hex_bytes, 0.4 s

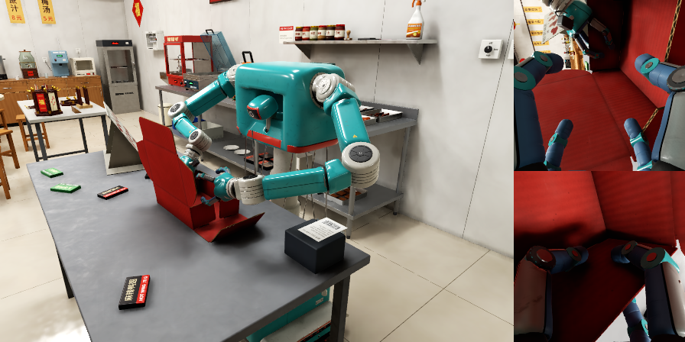R -318 503 1171, -44 69 -58, -89 -25 38, 33, tips 0 -23 123, 24 0 123, 0 23 123, -23 0 123. L -148 422 997, -62 25 74, 65 69 32, 87, tips 0 50 123, 50 0 123, 0 -51 123, -48 0 123. Base. Camera 547, 0 35 94, 100 1 0

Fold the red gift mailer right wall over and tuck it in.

800800800800800800BBE8008008008008008008008008007F38008007D484F93780D7FD8034B180081480D8008008008008008007EE800803800800800
